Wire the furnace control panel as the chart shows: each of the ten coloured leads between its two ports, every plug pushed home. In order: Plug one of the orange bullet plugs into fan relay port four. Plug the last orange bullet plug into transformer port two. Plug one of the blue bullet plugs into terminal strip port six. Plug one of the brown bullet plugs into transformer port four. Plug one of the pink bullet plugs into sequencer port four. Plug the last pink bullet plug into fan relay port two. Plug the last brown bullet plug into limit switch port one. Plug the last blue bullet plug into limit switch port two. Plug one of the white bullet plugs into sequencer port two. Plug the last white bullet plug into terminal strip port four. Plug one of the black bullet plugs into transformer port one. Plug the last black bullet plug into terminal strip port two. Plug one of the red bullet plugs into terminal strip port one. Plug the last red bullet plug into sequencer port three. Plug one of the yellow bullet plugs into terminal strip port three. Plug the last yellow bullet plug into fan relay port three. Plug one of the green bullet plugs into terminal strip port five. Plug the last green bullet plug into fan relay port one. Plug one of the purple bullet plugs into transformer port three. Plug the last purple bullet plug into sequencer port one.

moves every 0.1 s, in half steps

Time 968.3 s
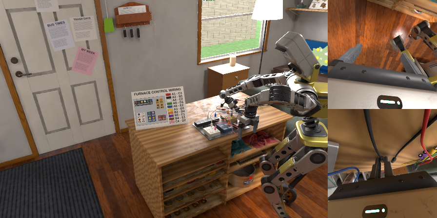C527 R654742702568571483525500597011e680672698 L620705559500600500588500547110e628612499

hold
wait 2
R500470500
R500436500e517462525
R498412501502498503500e519436533
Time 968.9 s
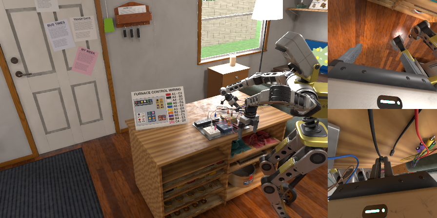C527 R654733702568571483524500597011e682668701 L621705559500600500588500547110e628612498

R500406500502496506500e524422532
R499412498504494517500e541426533
R499426498506490527500e554442531
R499434498505486533500e564456527
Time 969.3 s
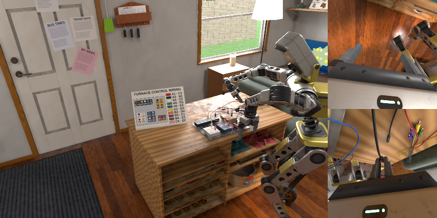C527 R653716701557582490518499598011e690653708 L620705559500600500588500547110e628612498

R496434498505484533500e562464521
R493434497505486533500
R489436495503486534500
R486438493503486534500
